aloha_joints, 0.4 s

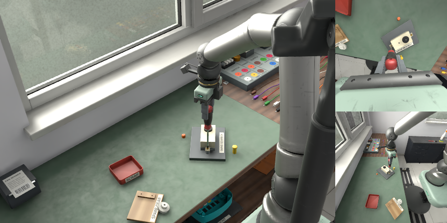R joints 47 15 35 116 -10 51 -24, 452 -114 196, 2 1 -100, 32 -95 0, 28. Torso joints 403. Base. Camera -283 645 1026, 62 -49 -61, -66 -75 -6
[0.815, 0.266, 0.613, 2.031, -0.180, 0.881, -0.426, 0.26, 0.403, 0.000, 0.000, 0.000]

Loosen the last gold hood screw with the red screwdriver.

[0.974, 0.317, 0.808, 2.028, -0.273, 0.906, -1.278, 0.17, 0.404, 0.000, 0.000, 0.000]
